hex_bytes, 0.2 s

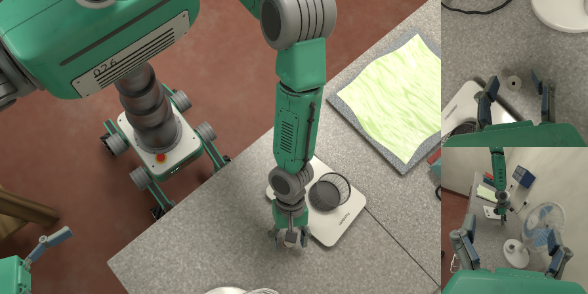R -257 720 15, 96 7 27, 27 -35 -90, 116. L 166 1001 72, 8 81 -59, -99 0 -13, 60. Camera 1917, 0 95 30, 100 0 0

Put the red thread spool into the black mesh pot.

8008008008008008000007FD8027FA800800800D31
